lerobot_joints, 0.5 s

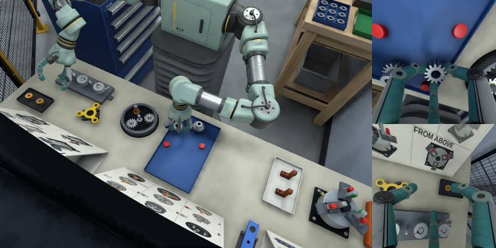R joints 82 67 -77 124 -157 104 -52, 523 -368 161, 56 -18 -81, -27 -96 3, 77, tips 0 -46 146, 40 23 146, -40 23 147. L joints 77 33 -87 120 -139 112 15, 405 116 36, 0 0 -100, 82 -57 0, 36, tips 0 31 146, 21 -12 146, -20 -12 146. Torso joints 378. Base. Camera 886 322 896, -50 -18 -85, -44 89 7
{"right_j1.pos": 81.7, "right_j2.pos": 66.6, "right_j3.pos": -76.9, "right_j4.pos": 124.0, "right_j5.pos": -157.2, "right_j6.pos": 104.3, "right_j7.pos": -51.5, "right_grip.pos": 54, "right_thumb_x.pos": 0.0, "right_thumb_y.pos": -46.3, "right_thumb_z.pos": 146.4, "right_index_x.pos": 39.8, "right_index_y.pos": 23.2, "right_index_z.pos": 146.1, "right_middle_x.pos": -40.2, "right_middle_y.pos": 23.1, "right_middle_z.pos": 146.6, "left_j1.pos": 76.8, "left_j2.pos": 33.4, "left_j3.pos": -86.8, "left_j4.pos": 120.4, "left_j5.pos": -138.7, "left_j6.pos": 112.4, "left_j7.pos": 14.9, "left_grip.pos": 25, "left_thumb_x.pos": 0.0, "left_thumb_y.pos": 30.6, "left_thumb_z.pos": 146.1, "left_index_x.pos": 20.7, "left_index_y.pos": -12.2, "left_index_z.pos": 145.8, "left_middle_x.pos": -20.3, "left_middle_y.pos": -12.3, "left_middle_z.pos": 145.8, "t1.pos": 378.2, "forward.pos": 0.0, "left.pos": 0.0, "turn_left.pos": 0.0}

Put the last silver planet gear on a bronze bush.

{"right_j1.pos": 81.6, "right_j2.pos": 66.7, "right_j3.pos": -76.9, "right_j4.pos": 123.9, "right_j5.pos": -157.1, "right_j6.pos": 104.1, "right_j7.pos": -51.5, "right_grip.pos": 54, "right_thumb_x.pos": 0.0, "right_thumb_y.pos": -46.6, "right_thumb_z.pos": 146.1, "right_index_x.pos": 40.2, "right_index_y.pos": 23.3, "right_index_z.pos": 146.2, "right_middle_x.pos": -40.1, "right_middle_y.pos": 23.6, "right_middle_z.pos": 146.7, "left_j1.pos": 83.4, "left_j2.pos": 28.1, "left_j3.pos": -83.9, "left_j4.pos": 119.1, "left_j5.pos": -133.4, "left_j6.pos": 117.4, "left_j7.pos": 15.7, "left_grip.pos": 15, "left_thumb_x.pos": 0.0, "left_thumb_y.pos": 10.4, "left_thumb_z.pos": 137.7, "left_index_x.pos": -3.2, "left_index_y.pos": 1.9, "left_index_z.pos": 132.7, "left_middle_x.pos": 2.7, "left_middle_y.pos": 2.3, "left_middle_z.pos": 131.8, "t1.pos": 378.2, "forward.pos": 0.0, "left.pos": 0.0, "turn_left.pos": 0.0}
